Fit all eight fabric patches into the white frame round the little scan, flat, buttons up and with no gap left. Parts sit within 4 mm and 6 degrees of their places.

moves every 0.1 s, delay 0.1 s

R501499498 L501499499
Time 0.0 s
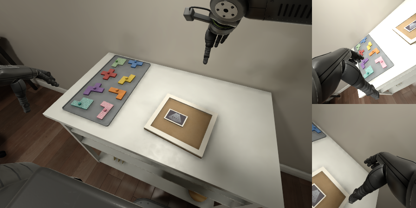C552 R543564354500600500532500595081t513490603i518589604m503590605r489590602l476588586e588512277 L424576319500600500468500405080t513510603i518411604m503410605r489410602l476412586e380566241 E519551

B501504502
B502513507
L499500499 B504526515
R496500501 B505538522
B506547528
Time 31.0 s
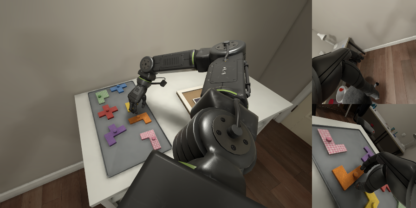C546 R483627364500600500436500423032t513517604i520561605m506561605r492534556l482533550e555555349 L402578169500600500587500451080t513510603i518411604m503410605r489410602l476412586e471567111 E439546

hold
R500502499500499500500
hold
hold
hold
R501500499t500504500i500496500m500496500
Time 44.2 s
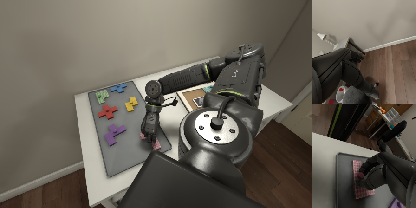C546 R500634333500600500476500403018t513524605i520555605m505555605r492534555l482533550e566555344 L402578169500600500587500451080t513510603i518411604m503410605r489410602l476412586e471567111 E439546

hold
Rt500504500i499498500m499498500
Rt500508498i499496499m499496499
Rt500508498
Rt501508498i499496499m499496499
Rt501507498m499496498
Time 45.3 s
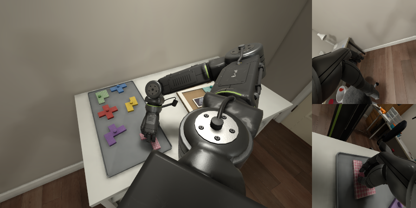C546 R500634333500600500476500403008t513531604i519553605m503551604r492534555l482533550e566555344 L402578169500600500587500451080t513510603i518411604m503410605r489410602l476412586e471567111 E439546

hold
hold
R501495500
R501489500
R501483500
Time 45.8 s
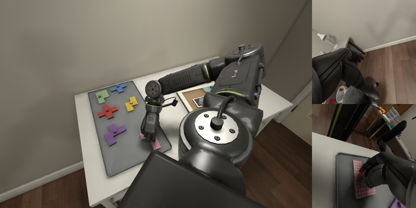C546 R500633333500600500476500403008t513531604i519553605m503550603r492534555l482533550e567555343 L402578169500600500587500451080t513510603i518411604m503410605r489410602l476412586e471567111 E439546

R500479500500501500500
R501477502500505500500
R503477505500511500500
R506479511500520500500e523501481
R509482515499528500500e529501476
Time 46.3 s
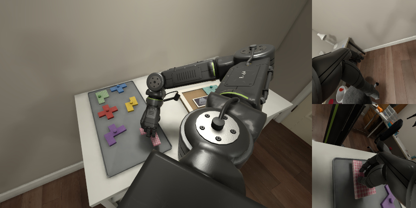C546 R501626334500600500469500405008t513531604i519553605m503550603r492534555l482533550e570555341 L402578169500600500587500451080t513510603i518411604m503410605r489410602l476412586e471567111 E439546

R512485520499536500500e532501471
R515488522499541500500e531502468
R516491523499544500500
R517494524499545500500
R519496523499545501500
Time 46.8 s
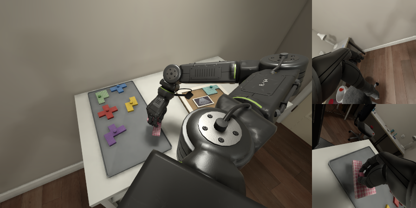C546 R506620342500600499426499432008t513531604i519553605m503550603r492534555l482533550e582555330 L402578169500600500587500451080t513510603i518411604m503410605r489410602l476412586e471567111 E439546

R520498523499545501500
R522499523499545501500
R522500522499545501500
R523499521500545501500e517490467
R524500521500544501500e514484471
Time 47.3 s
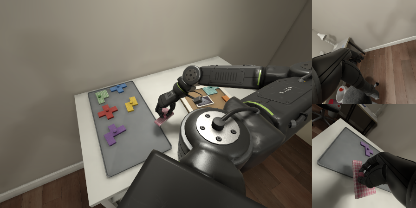C546 R514620351498600498401497489008t513531604i519553605m503550603r492534555l482533550e591552316 L402578169500600500587500451080t513510603i518411604m503410605r489410602l476412586e471567111 E439546

R526499520500544501500e511480473
R527500519500545501500
R528500519500545501500
R528499518501545502500e500468487
R528499516501544502500e506495479
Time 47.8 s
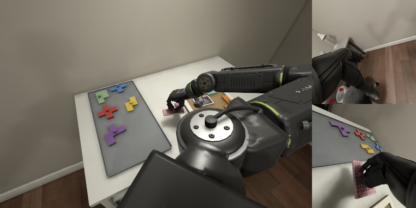C546 R524620360496600499413497549008t513531604i519553605m503550603r492534555l482533550e595543307 L402577169500600500587500451080t513510603i518411604m503410605r489410602l476412586e471567112 E439546

R529499515501544502500
R531499515501545501500e514538466
R532500515501546501500e511535471
R533501514502546501500e506525480
R534503513502546500500e503514490
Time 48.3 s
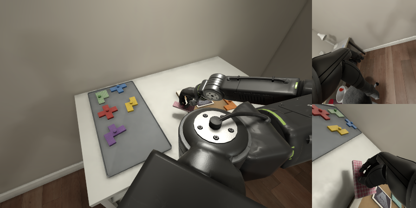C546 R538620366494600503463495593008t513531604i519553605m503550603r492534555l482533550e599550295 L402578169500600500587500451080t513510603i518411604m503410605r489410602l476412586e471567112 E439546

R534504512502546500500e500505500
R534506511501545500500e498498509
R531510509502540500500e496493516
R526512507501533499500e495490520
R518514505501522499500e495492519
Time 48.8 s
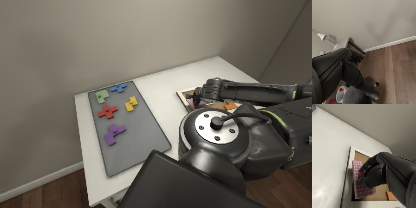C546 R549622370495600508515493599008t513531604i519553605m503550603r492534555l482533550e599550295 L402578169500600500587500451080t513510603i518411604m503410605r489410602l476412586e471567112 E439546

R511515503500514499500e496496516
R505511502e497498511
hold
hold
hold
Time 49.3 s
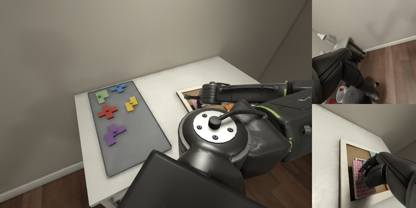C546 R553626371497600509531493595008t513531604i519553605m503550603r492534555l482533550e597548301 L402577169500600500587500451080t513510603i518411604m503410605r489410602l476412586e471567112 E439546

hold
R500501500
R500504500500500501500
R499506499500501502500e500498502
R499507499e499498504
R500507499e498496506
R499506500e497495508
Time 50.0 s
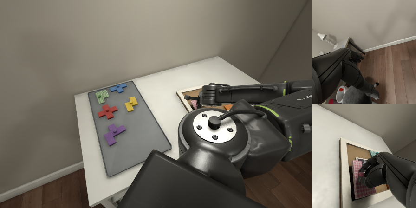C546 R553628371496600509532493594008t513531604i519553605m503550603r492534555l482533550e597548302 L402578169500600500587500451080t513510603i518411604m503410605r489410602l476412586e471567112 E439546

R499505500e497494508
R499505500e496494509
R499504499e496491509
R499504499e496492509
R499503500e497495507
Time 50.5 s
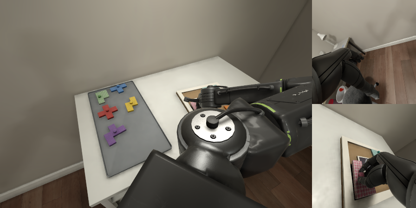C546 R553630371496600509532493594008t513531604i519553605m503550603r492534555l482533550e596546305 L402578169500600500587500451080t513510603i518411604m503410605r489410602l476412586e471567112 E439546

R499503500498500499500e497497507
R499503501495500498500
R499504502493500498500
R499504502494500498500
R499503501495500499500
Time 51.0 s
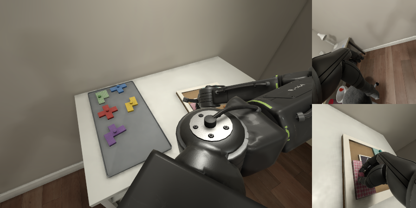C546 R553632371497600505532496595008t513531604i519553605m503550603r492534555l482533550e594544309 L402578169500600500587500451080t513510603i518411604m503410605r489410602l476412586e471567112 E439546

hold
R500501500
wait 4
R500500500t500504499i500498499m500498499
R500499500t500501500i500500501m500500501
R500498500t500499500i500501500m500501500
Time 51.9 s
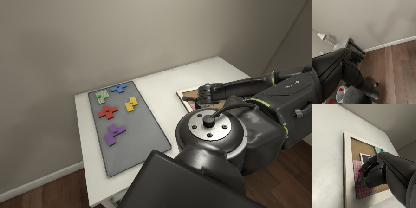C546 R553633371498600501532500595009t513530604i519554605m503550603r492534555l482533550e593543311 L402578169500600500587500451080t513510603i518411604m503410605r489410602l476412586e471567112 E439546

R500496500t500498500i500502500m500502500
R500490500t500498500i500502500m500502500
R499484501500499500500t500497500i500503500m500503500
R493481504500496500500t500489500i500508500m500509501
R484482509500493500500i501506500m501508501
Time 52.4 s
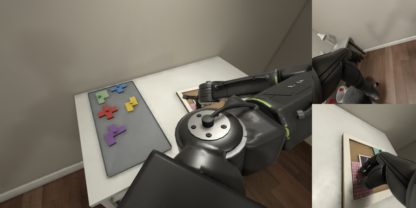C546 R553629371498600500532500595015t512527604i519557605m503553603r492534555l482533550e594542310 L402578169500600500587500451080t513510603i518411604m503410605r489410602l476412586e471567111 E439546

R471485517500487500500t500492500i501503500m502506501
R459487523500481499500
R447490527500476499500
R438491528500473499500
R432494526501471500500m501501500e476510539
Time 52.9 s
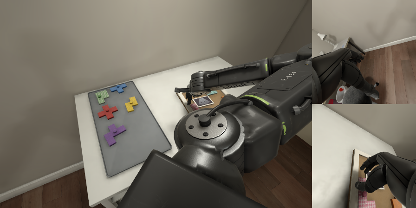C546 R537624379499600500506500600031t512517604i520561605m504561605r492534555l482533550e588539319 L402578169500600500587500451080t513510603i518411604m503410605r489410602l476412586e471567111 E439546

R428496523501471500500e474514539
R425497519501471500500
R423499515500470500500
R421500510500470500500
R419502506501470500500
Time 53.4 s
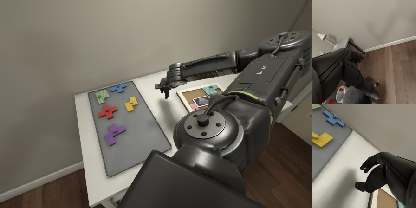C546 R511622387500600499470501595032t512517604i520561605m505562605r492534555l482533550e579543332 L402578169500600500587500451080t513510603i518411604m503410605r489410602l476412586e471567111 E439546

R418505501501470500500
R419508496501471501500
R428510493500474501500
R440513491501479501500
R459515493501485500500
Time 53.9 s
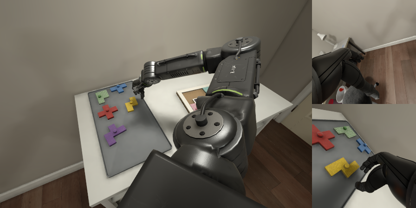C546 R477626386501600500434501575032t512517604i520561605m505562605r492534555l482533550e559553347 L402578169500600500587500451080t513510603i518411604m503410605r489410602l476412586e471567111 E439546

R475516495501491500500
R488512497
hold
hold
hold
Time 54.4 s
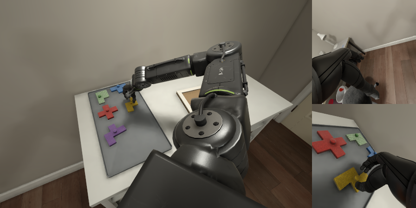C546 R471630385501600500428500570032t512517604i520561605m505562605r492534555l482533550e554557350 L402578169500600500587500451080t513510603i518411604m503410605r489410602l476412586e471567111 E439546

hold
R501501499t500505500i500495500m500496500
R501503499
R501505499500500501500i500495500m500496500
R501506499t500501500i500499500
R501507499t501504499i500498499r500500499l500500499
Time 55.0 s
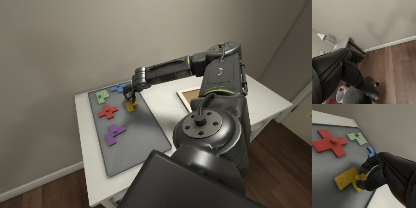C546 R471632385500600500428500570022t512522604i520556605m505557605r492534555l482533550e554557350 L402578169500600500587500451080t513510603i518411604m503410605r489410602l476412586e471567111 E439546

R501508499t500501500i500499500m500498500r499500500l501500500
R501508500t500502500i500499500m500499500r499500500
R501506500t500505499i500497500m500498500r500500498l500500498
Rt500499500i500501500m500501500r501500500l500500501
Rt500503500i500498500m500498500r501500500l500500499
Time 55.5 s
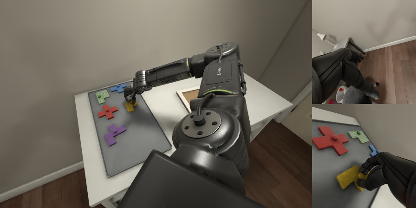C546 R471634385500600500428500570016t513526604i520554605m505555605r491534554l482533549e553558350 L402578169500600500587500451080t513510603i518411604m503410605r489410602l476412586e471567111 E439546

Rt500498501i500501501m500500501r500500501l500500501
Ri500501500
hold
Rt500503500i499498500m499498500
Rt501507499i499496499m499496499
Rt501507498
Rt501508498i499496499m499496499
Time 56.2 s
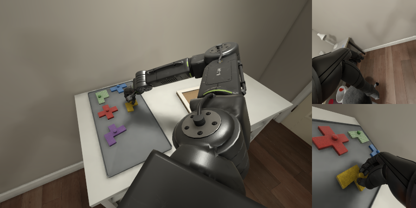C546 R471635385500600500428500570012t513528604i519552605m504553605r492534555l482533550e553558350 L402578169500600500587500451080t513510603i518411604m503410605r489410602l476412586e471567111 E439546

Rt500507498m499496499
Rt500507498
Rt500508498m500496499
hold
Rm500497498
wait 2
R500495499
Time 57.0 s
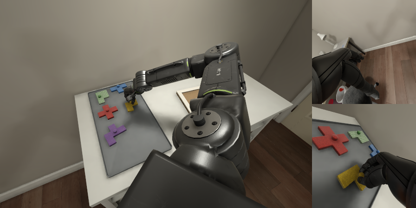C546 R471635385500600500428500570008t513531604i518553605m503550604r492534555l482533550e553558350 L402578169500600500587500451080t513510603i518411604m503410605r489410602l476412586e471567111 E439546

R500490499
R501483500
R502479500
R510476503500504500500
R521476505499509500500
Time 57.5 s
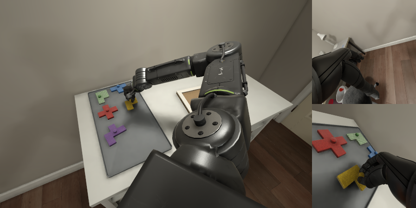C546 R471630385500600500428500570008t513531604i519553605m503550604r492534555l482533550e555556349 L402578169500600500587500451080t513510603i518411604m503410605r489410602l476412586e471567111 E439546

R539478510499517501500
R555481513499524501500
R569484514499531501500e540481476
R578487512499535502500
R583491508499537502500
